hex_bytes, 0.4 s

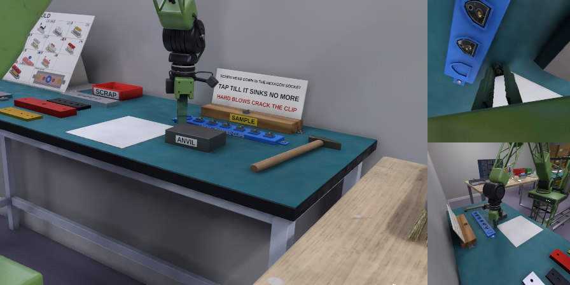R -73 332 1198, 0 100 0, 16 0 -99, 19. Camera 338, 1 30 95, 100 -5 0

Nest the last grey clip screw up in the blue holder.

84474274D80180053BD6B
